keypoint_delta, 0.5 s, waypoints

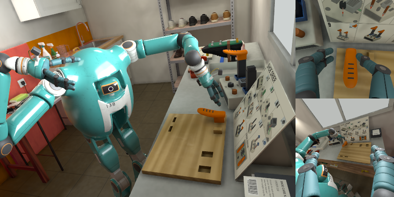R -312 199 731, 91 37 16, 3 34 -94, 126, tips 0 -75 146, 12 74 147, -12 74 147. L 237 515 906, 40 90 -15, -34 0 -94, 56, tips 0 37 145, 12 -36 146, -12 -36 146. Base. Camera 644, -9 44 89, 98 20 0

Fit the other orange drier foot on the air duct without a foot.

R500500500 L485528480496499495501499502t500500500i500500500m500500500 B500500500
